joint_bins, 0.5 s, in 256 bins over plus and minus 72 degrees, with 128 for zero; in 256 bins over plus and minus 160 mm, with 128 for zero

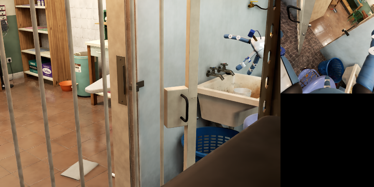R joints -127 -6 -16 103 121 -85 -3, 142 392 1241, 77 33 -55, 46 -88 12, 142, tips 0 -109 127, 95 55 129, -95 55 129. Torso joints 486. Camera -498 1661 1549, 65 -70 -31, -74 -67 -2

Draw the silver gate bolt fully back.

128 128 128 128 128 128 128 255 128 128 128 128 128 128 128 128 128 91
